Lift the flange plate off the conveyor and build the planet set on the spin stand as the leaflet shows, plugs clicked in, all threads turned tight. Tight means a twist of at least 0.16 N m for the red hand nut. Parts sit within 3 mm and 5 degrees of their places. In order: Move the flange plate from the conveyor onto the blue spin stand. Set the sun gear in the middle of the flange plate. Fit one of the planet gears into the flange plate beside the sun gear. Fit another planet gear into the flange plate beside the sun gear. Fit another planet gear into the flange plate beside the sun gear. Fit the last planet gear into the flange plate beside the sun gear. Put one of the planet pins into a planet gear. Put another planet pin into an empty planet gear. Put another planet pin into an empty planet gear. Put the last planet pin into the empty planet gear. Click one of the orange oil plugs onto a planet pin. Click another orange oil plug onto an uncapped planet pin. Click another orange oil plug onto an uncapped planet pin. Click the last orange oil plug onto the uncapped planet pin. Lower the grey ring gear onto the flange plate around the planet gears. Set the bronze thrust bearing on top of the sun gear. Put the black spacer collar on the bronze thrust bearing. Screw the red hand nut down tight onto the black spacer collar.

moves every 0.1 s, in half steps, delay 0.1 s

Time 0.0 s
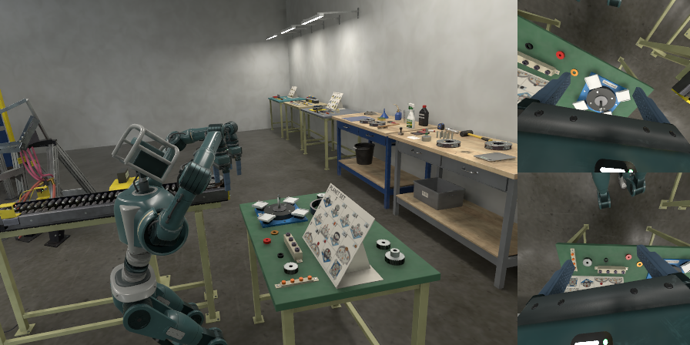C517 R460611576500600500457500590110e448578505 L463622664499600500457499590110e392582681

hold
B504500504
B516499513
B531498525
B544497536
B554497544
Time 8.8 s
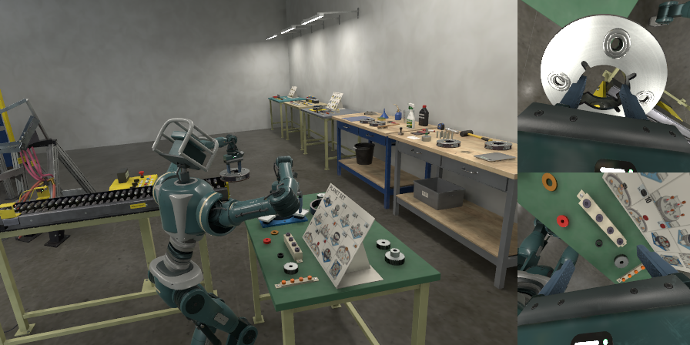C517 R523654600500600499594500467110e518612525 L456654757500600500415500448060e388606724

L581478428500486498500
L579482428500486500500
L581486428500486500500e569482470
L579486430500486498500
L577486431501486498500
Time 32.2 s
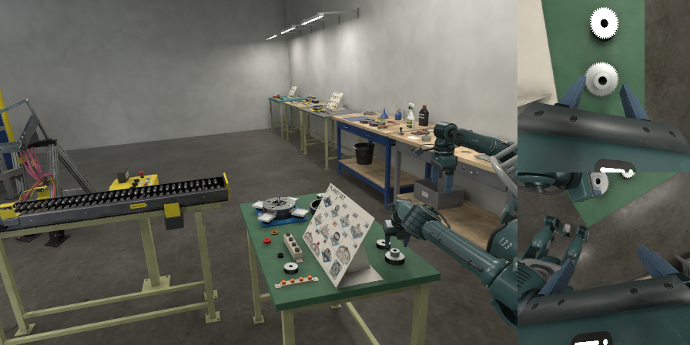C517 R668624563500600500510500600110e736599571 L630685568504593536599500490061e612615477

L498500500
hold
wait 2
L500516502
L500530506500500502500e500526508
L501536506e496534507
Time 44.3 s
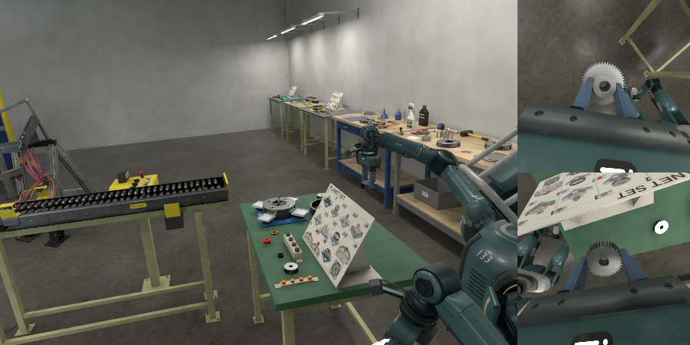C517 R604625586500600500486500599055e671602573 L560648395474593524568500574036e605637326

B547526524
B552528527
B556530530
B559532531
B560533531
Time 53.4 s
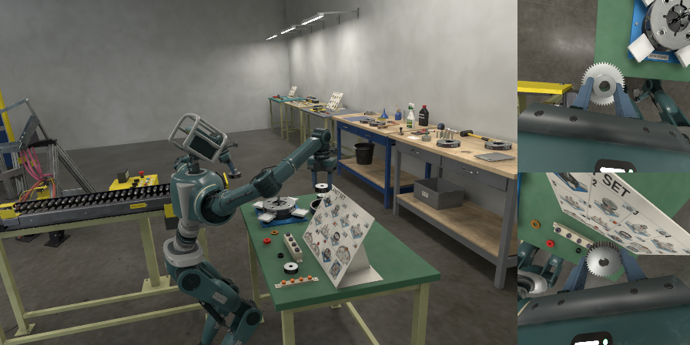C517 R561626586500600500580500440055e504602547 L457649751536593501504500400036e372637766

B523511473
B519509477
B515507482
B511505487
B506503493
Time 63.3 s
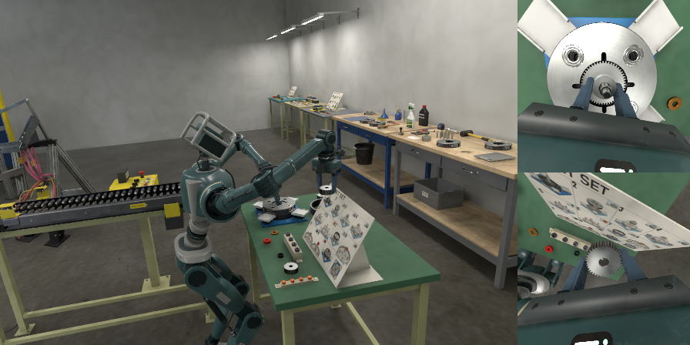C517 R564626581500600500574500432055e504602549 L518685703526597500496501400035e463606762

R489522552500522500500
R484534581500530500500
R480544600500538500500 L498500500
R479548611500544500500
R478550617500546502500e524484544
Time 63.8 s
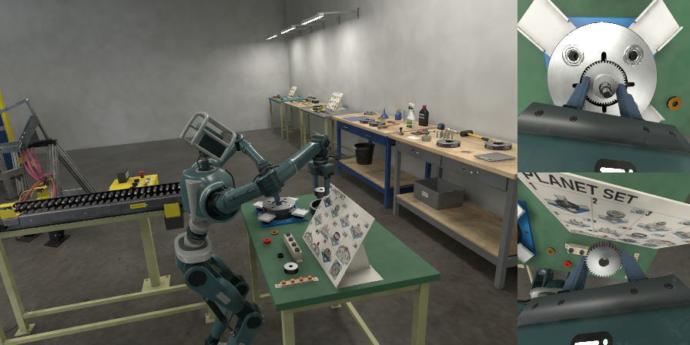C517 R560635600500600500554500416055e506602552 L517685703526597500496501400047e463606762

R477550619500546502500e526482553
R477552619500546500500e528484561 L500498500
R479552619500546500500e528486569 L500480500498500500500
R479552619500548500500e528488577 L499456504
R476552618500548500500e528492586 L495430520500502500500
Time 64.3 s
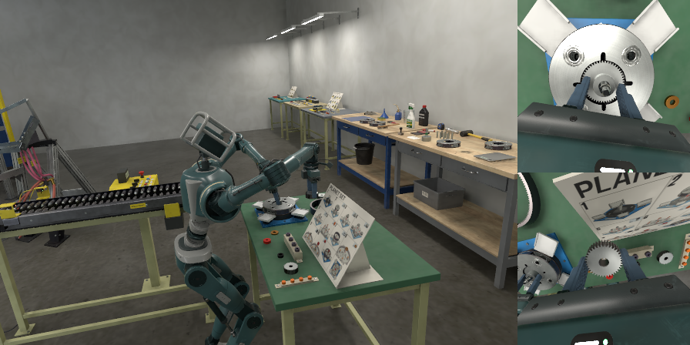C517 R554651635500600499508499400055e515598571 L517680704526597499496500400047e461604762

R477552619502546500500e526494592 L488416540501504504500
R477552619502546500500 L478422574500504508500
R478552617500546500500 L470438601501506510500
R481554612500544500500 L463456615501508510500
R481558604500542500500 L460468620503508512500
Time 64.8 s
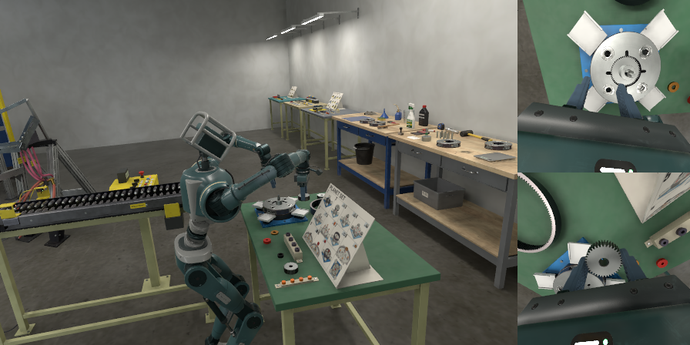C517 R549665664500600499470499405055e520598592 L512662721520598498491500400047e446603770

R486554584500534500500 L460478624503508512500e425530531
R489548563502524500500 L460482626503508514500
R493548545502518500500 L460486626503508514500
R496550534500514500500 L460492626503508514500
R498550523500510500500 L461496622505508511500
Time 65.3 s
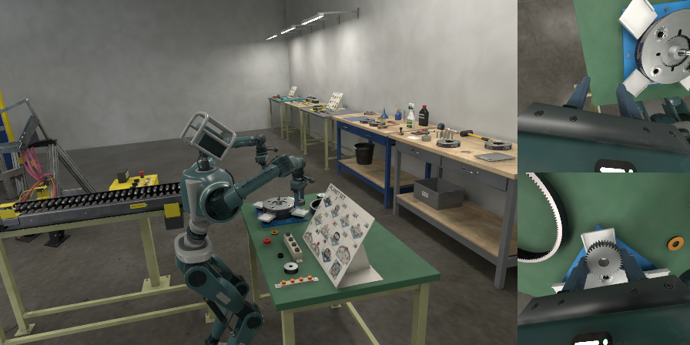C517 R545680682500600500447500416055e522605612 L501657754509600498483499401047e427612779

R499544511 L463500613505508511500e469518506
R499524502 L469500590504506509500
R500506500 L479498563504504507500
L490500534
hold
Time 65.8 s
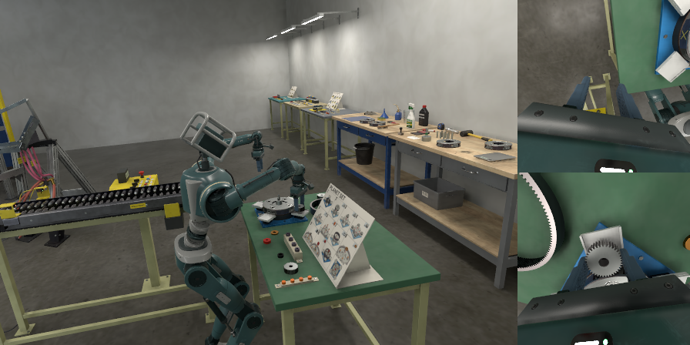C517 R545688684500600500444500417055e523610617 L493656778501600499478499403047e419618781

hold
L500500500
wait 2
L500500500
L502500500
hold
L500500500
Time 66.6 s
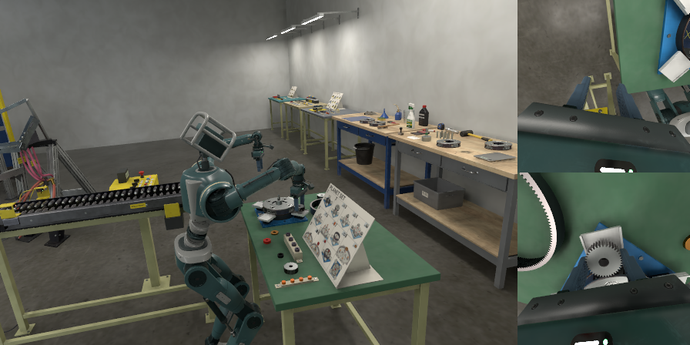C517 R545688684500600500444500417055e523610617 L493656779501600500478500402047e419618781

hold
hold
R499508496500502500500
R497518495
R490516501
R482508511
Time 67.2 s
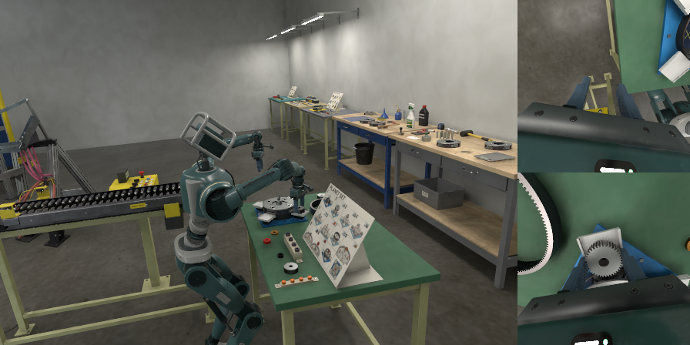C517 R545691684500600500443500418055e523610616 L493656779501600500478500402047e419618781

R473506517
R473506517
R482506511
R491508504500500500512
hold
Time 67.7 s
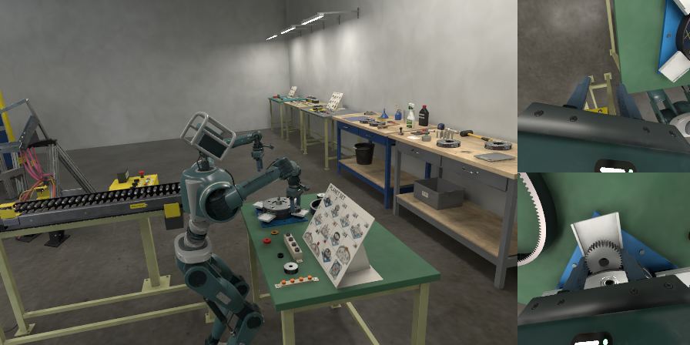C517 R540691687500600500443500418057e522610619 L493656779501600500478500402047e419618781

hold
hold
R501500498
R505490497
R513482493
R523486484 L500500500
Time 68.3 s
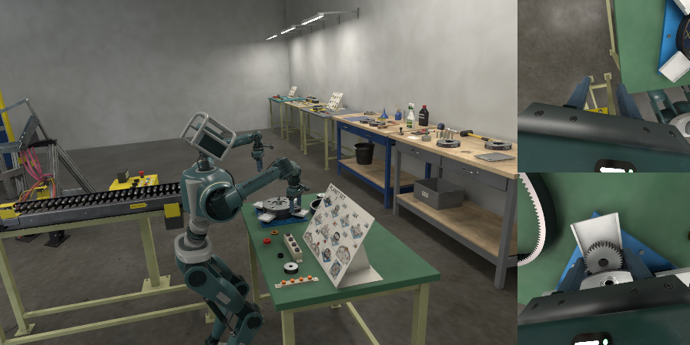C517 R541690687500600500443500418067e522610619 L493656779501600500478500402047e419618781

R533498477
R537506476
R532506479
R518504489
hold
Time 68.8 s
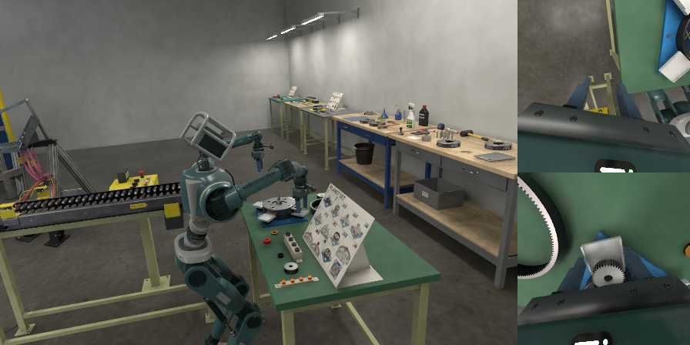C517 R549690681500600500443500418067e524611614 L493656779501600500478500402047e419618781

R500500500
R500500500500500500460
R500500500500500500460
R500500500500500500460
R500500500500500500460
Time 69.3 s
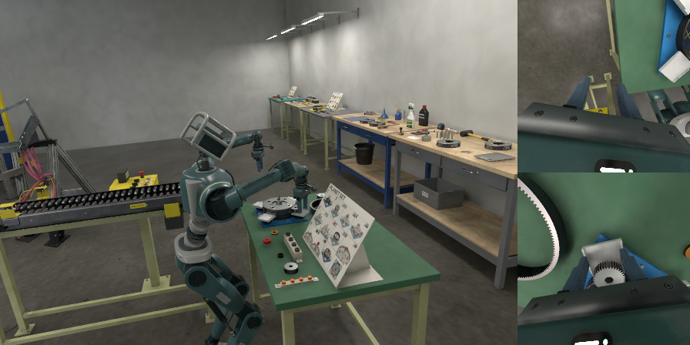C517 R549690681500600500443500418050e524611614 L493657779501600500478500402047e419618781

R500500500500500500468
hold
hold
hold
R496500501
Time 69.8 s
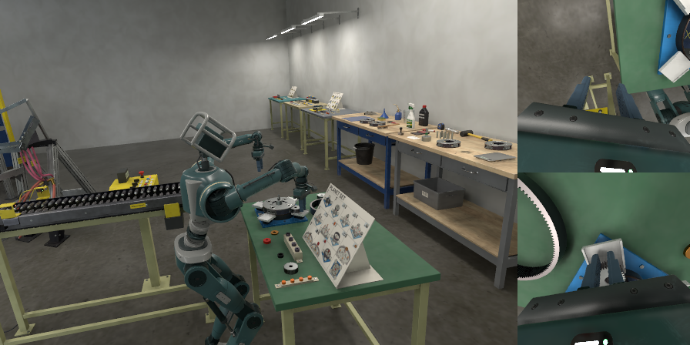C517 R549690681500600500443500418014e524611614 L493657779501600500478500402047e419618781

R484500510
R470500520e490488519
R465500523
R467500523
R472500520
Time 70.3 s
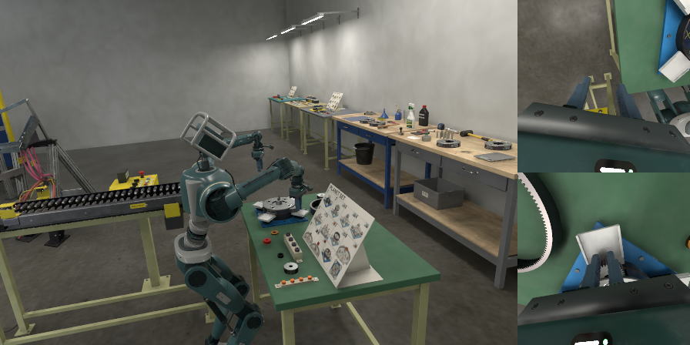C517 R543690685500600500443500418014e523609617 L493657779501600500478500402047e419618781

R477500516
hold
hold
hold
R505496497 L500480500
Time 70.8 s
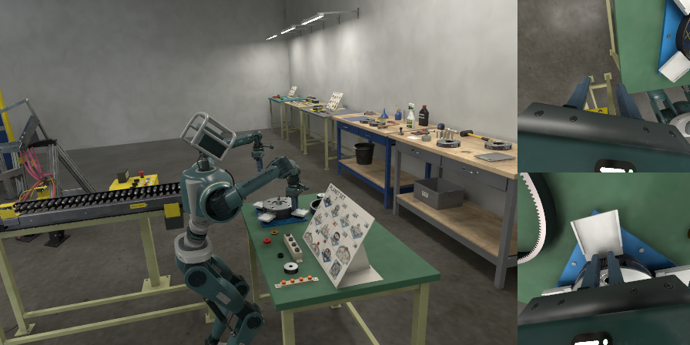C517 R540690687500600500443500418014e522608619 L493656779501600500478500402047e419618781

R511490493 L500460500
R510472491 L500452500
R504456493 L500458500
R498448486 L500476500
R492448469 L500492500
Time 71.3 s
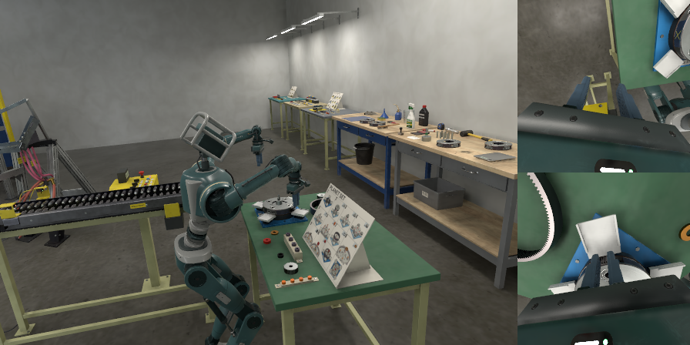C517 R541683686500600501443501418014e521606617 L493647779501600500478500403047e421615780

R487456439
R480466414
R476478399498500500500
R475488395
R476496399
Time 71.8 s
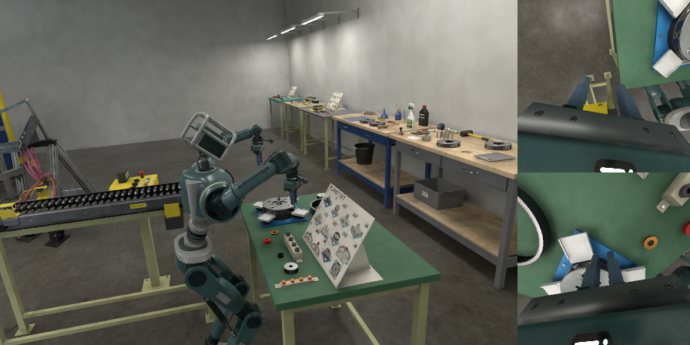C517 R536673666500600500443500418014e519597599 L493646779501600500478500403047e421615780

R479500408
R484502430
R489502449
R493502473e490494478
hold
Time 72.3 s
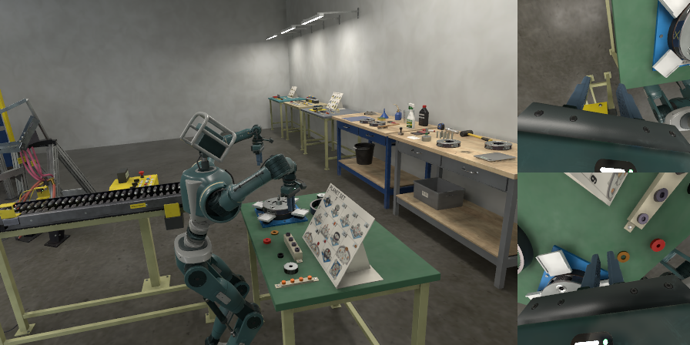C517 R531673646500600500443500418014e515595577 L493647779501600500478500403047e421615780

R500500500
hold
hold
B500498494
B501496484
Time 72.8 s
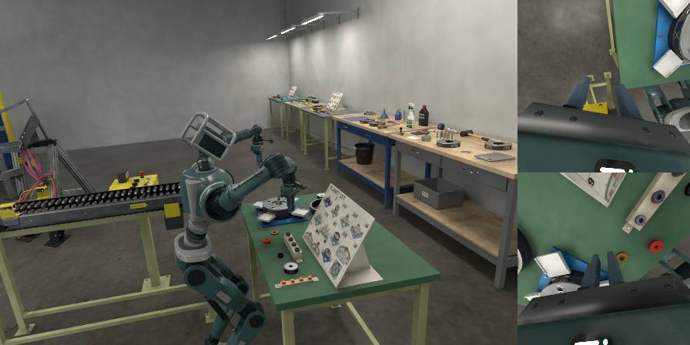C517 R531673646500600500443500418014e515594577 L493647779501600500478500403047e421615780

B502492473
B502489462
B502486452
B503484444
B503482436
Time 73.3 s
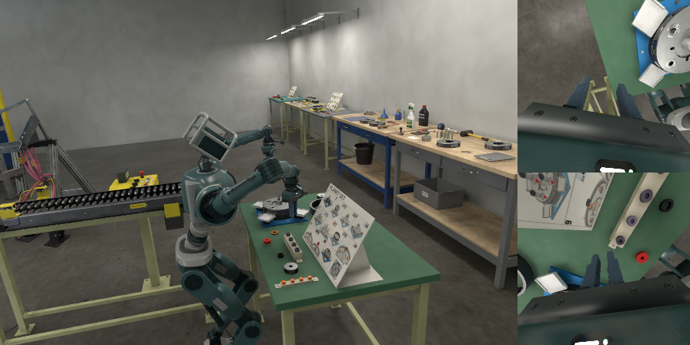C517 R532673626500600500433500426014e508594563 L513647763501600499465500406047e438615775

B503480430
B503479426
B503478423
B503478422
B503478422
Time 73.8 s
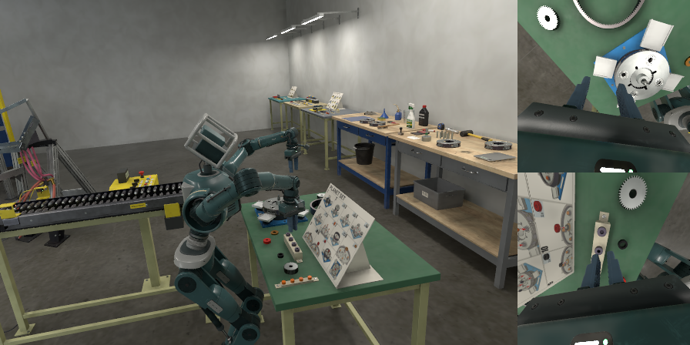C517 R527673587500600500415500447014e487594533 L545647724500600499441500420047e476615757

B503479424
B503480429
B503481434
B502483441
B502486449
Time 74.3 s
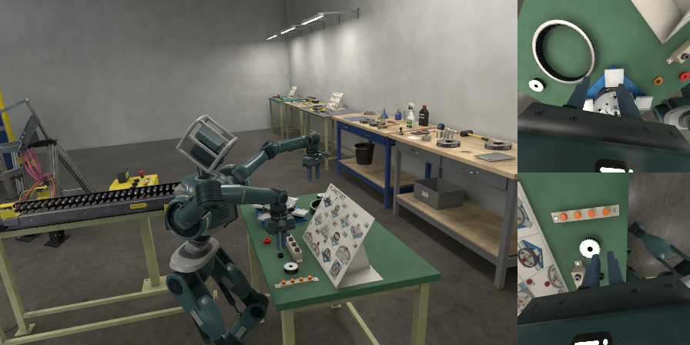C517 R509673549500600500403500474014e452594507 L566647674500600499420500440047e512614722

B502489458
B502491468
B501494480
B501497491
L500500502500500500500
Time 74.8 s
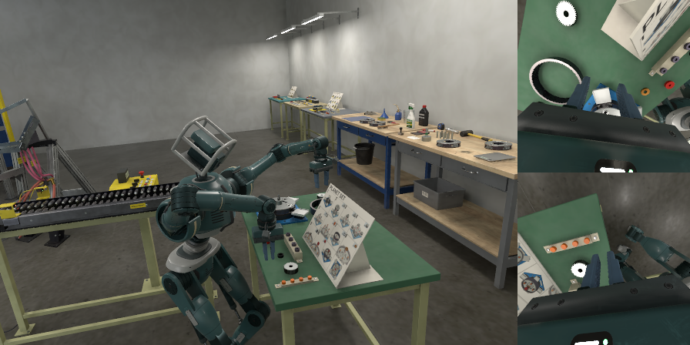C517 R500673536500600500401500484014e439594501 L570646655500600499414500449047e522615709

hold
hold
hold
hold
hold
L524510496500510500535
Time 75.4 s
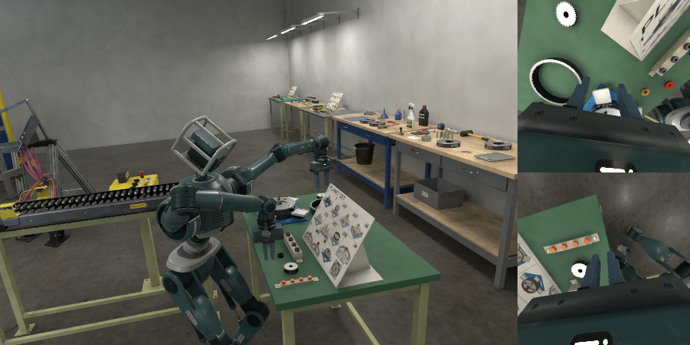C517 R500673537500600500401500484014e439594501 L570646656500600499414500449047e522614709

L554520492500522500500
L581532487502534500500
L599540485502542500500
L607542483500546500500
L608544485500546498500
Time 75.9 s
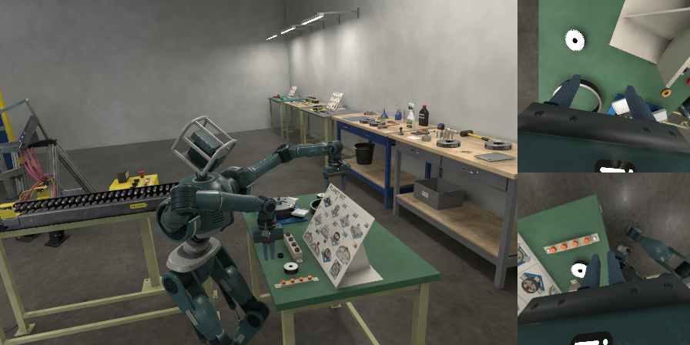C517 R500673537500600500401500484014e439594501 L592655652499600500402499478082e532613694

L592554487501540498500
L574564489501532498500
L549568491501520498500
L532570496500512498500
L518572497500508498500
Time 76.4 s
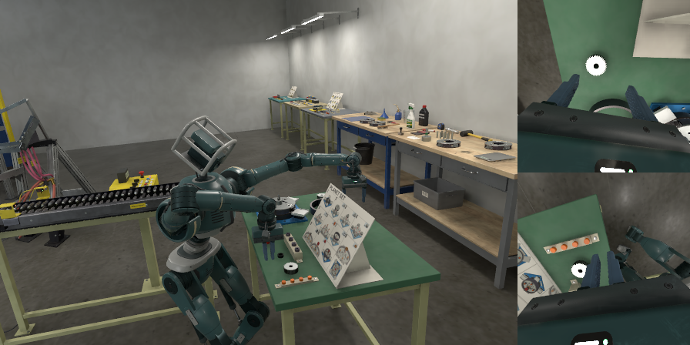C517 R500673537500600500401500484014e439594501 L609670649499600500400499503082e539619678

L512572497500506498500
L508570500
L504568501500502500500e505524495
L502564500
L500552500
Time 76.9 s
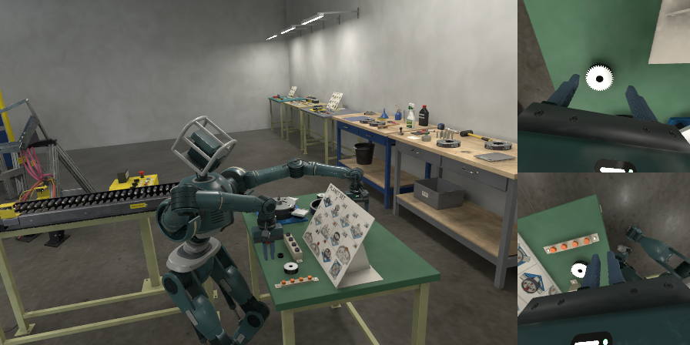C517 R500673537500600500401500484014e439594501 L611689649500600500400500507082e541628676

L500530500
hold
L500500500
hold
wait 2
L506510507
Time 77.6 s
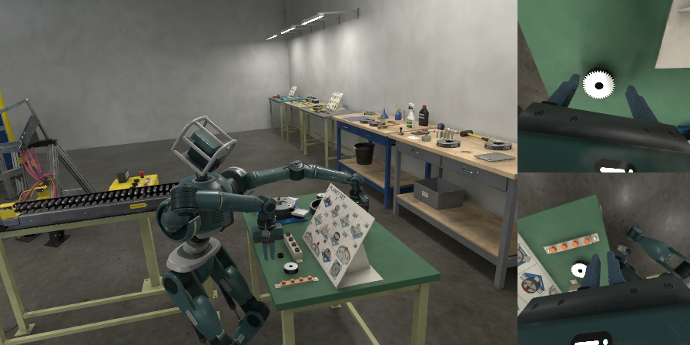C517 R500673537500600500401500484014e439594501 L611694649500600500400500507082e542631676

L512522514
L511530510
L505526505
L500516502
hold
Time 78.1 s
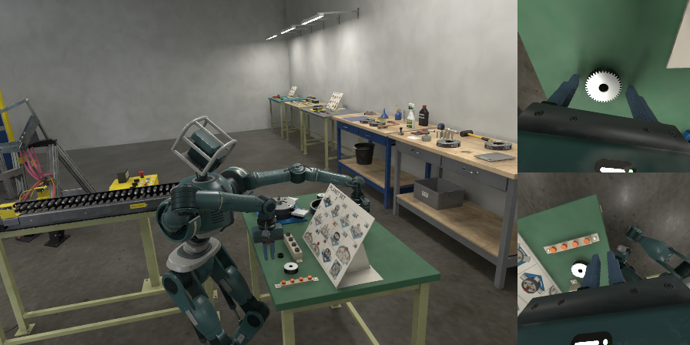C517 R500673537500600500401500484014e439594501 L613700651500600500400500507082e543634673

L500500500
hold
L500500500502500500486
L500502500
L501502498500500500460
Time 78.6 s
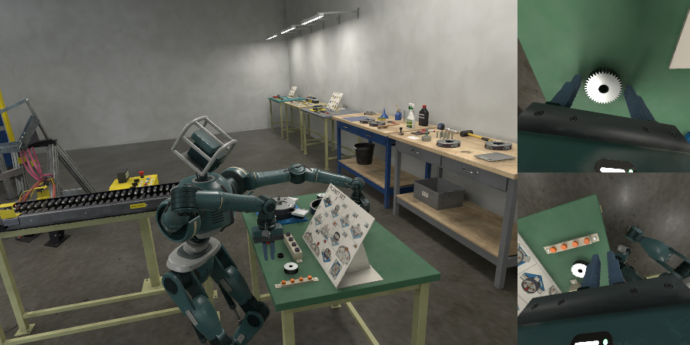C517 R500673537500600500401500484014e439594501 L613700651500600500400500507072e543634673

L502502500500500500460
L500502500500500500460
L500502500500500500490
L500498500500500500490
L497480505500500500490
L488458511500502500500
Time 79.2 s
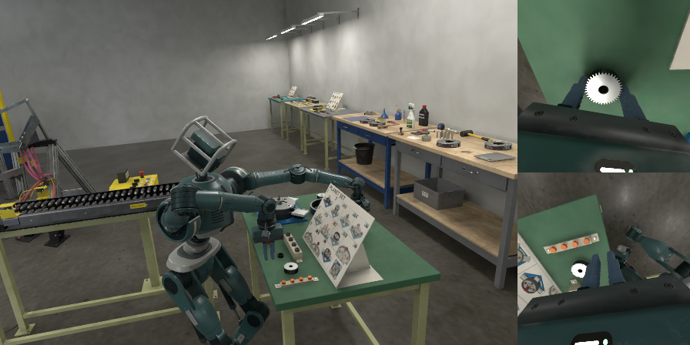C517 R500673537500600500401500484014e439594501 L613700651500600500400500507056e542634674

L469442533500506500500
L446440553500510500500
L428446574498514500500
L416450583498518500500
L411456587500518500500
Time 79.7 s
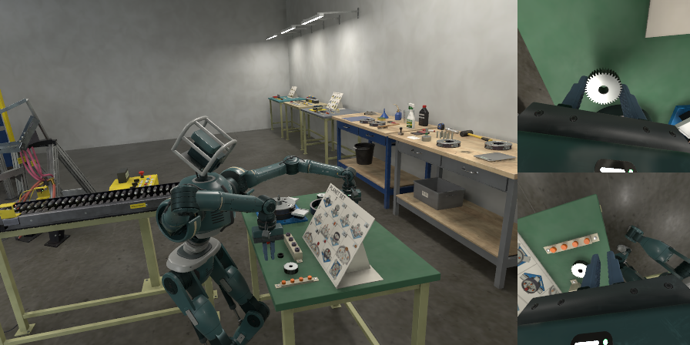C517 R500673537500600500401500484014e439594501 L603688662500600500401500514056e535626694

L411460587500518500500
L411466589500518502500
L412468591500518502500
L412472591500520502500
L410476593500520502500
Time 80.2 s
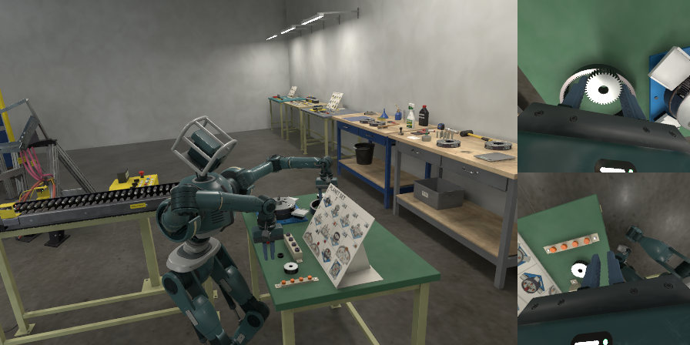C517 R500673537500600500401500484014e439594501 L579679686501600500405501531056e513633721

L408482594500518502500e412566543
L408486594500518502500e413564533
L410492593500520502500e408542528
L412496591500518502500e399512526
L421504580502516501500e403490523
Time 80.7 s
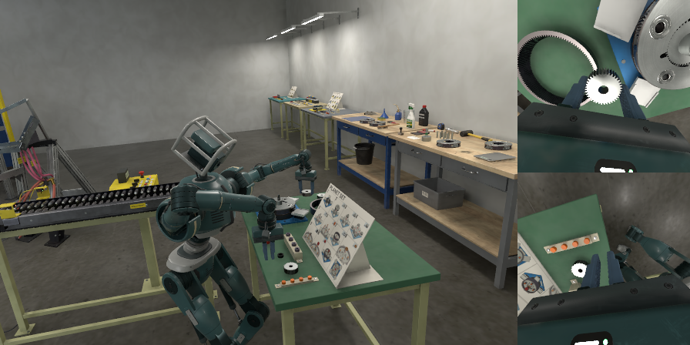C517 R500673537500600500401500484014e439594501 L555675711500600499412501547056e488649733

L436512566502514500500e417482515
L453524549502510501500e432478509
L464532538500508500500e441474505
L477540522500504500500e459476502
L488542511e473488501
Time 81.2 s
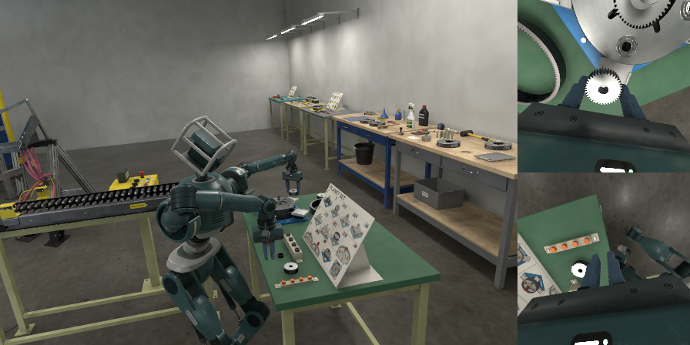C517 R500673537500600500401500484014e439594501 L538682728500600500418500557056e465643737

L497526505
hold
hold
hold
L491506498
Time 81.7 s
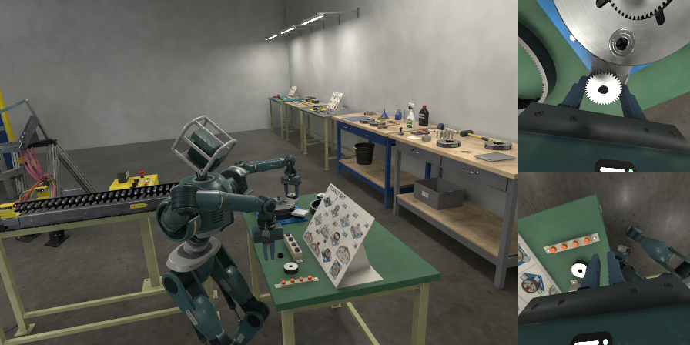C517 R500673537500600500401500484014e439594501 L538687729500600500418500557056e464643737

L483516496
L479516491
L479514483
L483506475
L483506475
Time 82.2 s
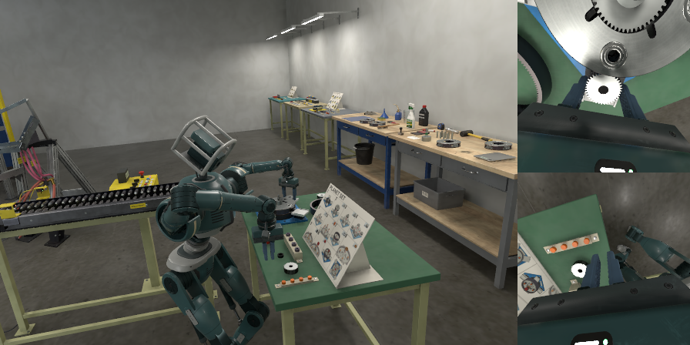C517 R500673537500600500401500484014e439594501 L534690726501600500418500557056e460643736

L488506485
L494508493498500500511
hold
hold
hold
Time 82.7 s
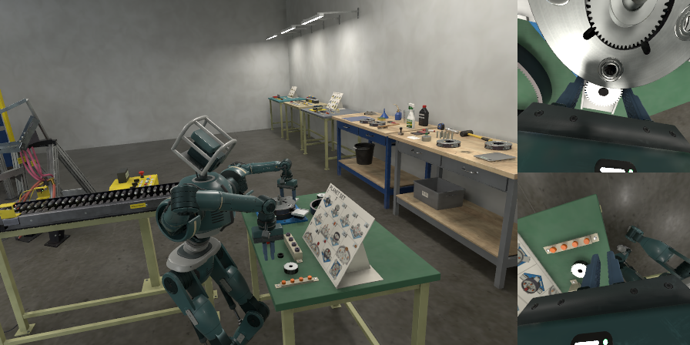C517 R500673537500600500401500484014e439594501 L532690723501600500418501557067e458643736

L500498502
L503488505
L509480512
L517488525e519500501
L523500535e519504501
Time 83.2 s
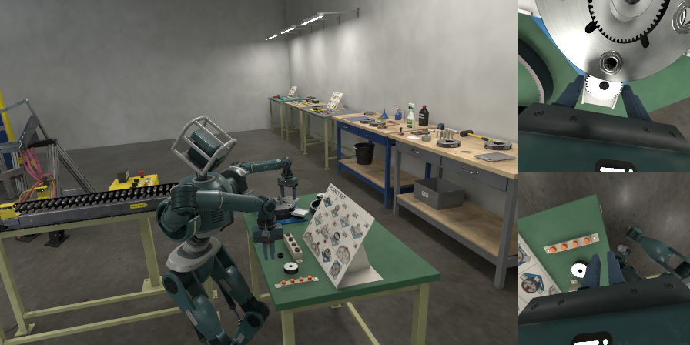C517 R500673537500600500401500484014e439594501 L533688725500600500418501557067e459643736

L524506537e519502501
L521508532502500500500
L513506517
L505500505
hold
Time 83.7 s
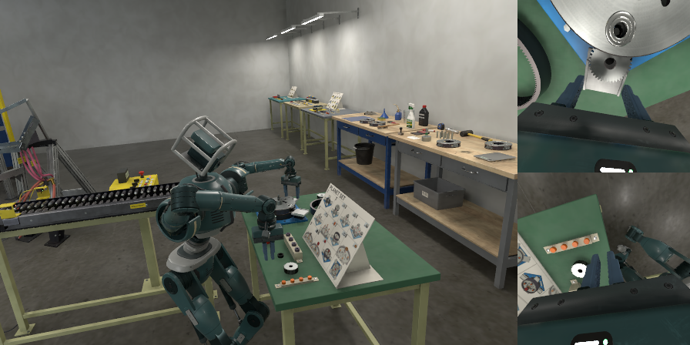C517 R500673537500600500401500484014e439594501 L538689733500600500418500557067e463643737

L500500500500500500460
L500500500500500500460
L500500500500500500460
L500500500500500500460
L500500500500500500467
hold
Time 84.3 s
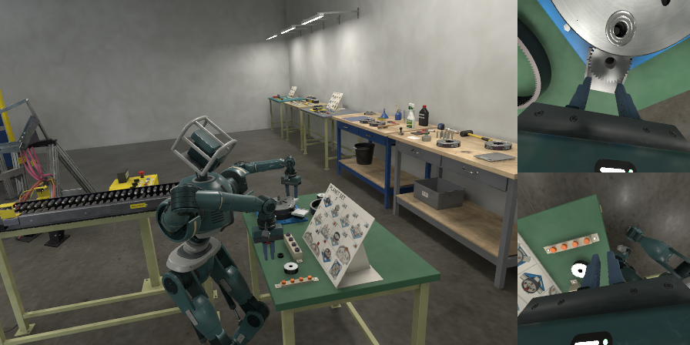C517 R500673537500600500401500484014e439594501 L538689733500600500418500557038e463643737

hold
hold
L498500499
L490500484
L480500470
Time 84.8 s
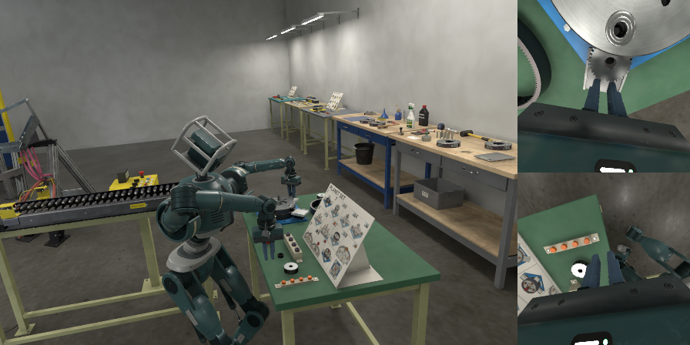C517 R500673537500600500401500484014e439594501 L538689732500600500418500557014e462643737

L474500463
L477500465e485508498
L480500472
L486500479
L491500488
